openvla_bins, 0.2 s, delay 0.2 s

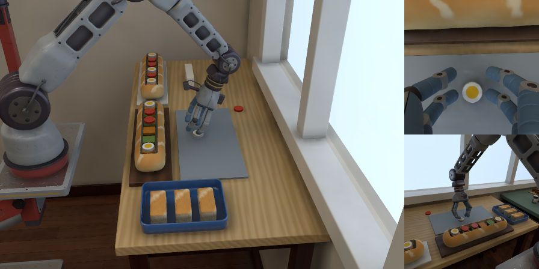R -28 -33 1413, -40 79 46, -9 -53 84, 40, tips 18 -28 146, 18 28 146, -18 28 147, -18 -28 146. Base. Camera 779, 0 -84 -54

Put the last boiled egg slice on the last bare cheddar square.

128 129 129 128 128 128 83 128 127 128 128 129 128 128 129 128 128 127 128 128 128 128
